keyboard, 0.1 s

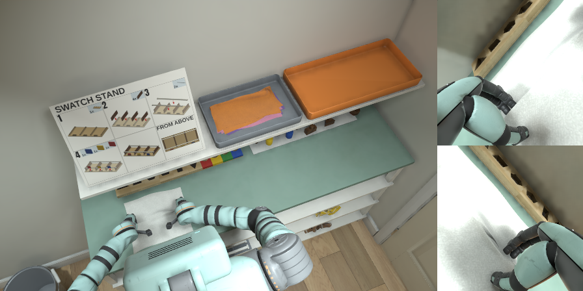R -206 1435 571, 2 100 -5, -32 5 95, 31, tips 13 19 104, 18 60 105, 4 64 105. L -398 1435 505, 1 100 -5, 31 -5 -95, 28, tips 13 -19 104, 18 -59 105, 4 -60 105. Base. Camera 1449, -3 85 53, 100 4 0

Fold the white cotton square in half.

R> a1 w1 x4 thumb 0 2 0 index 0 -1 0 L> r1 w1 x7 thumb 0 -1 0 index 0 2 0 middle 0 1 0
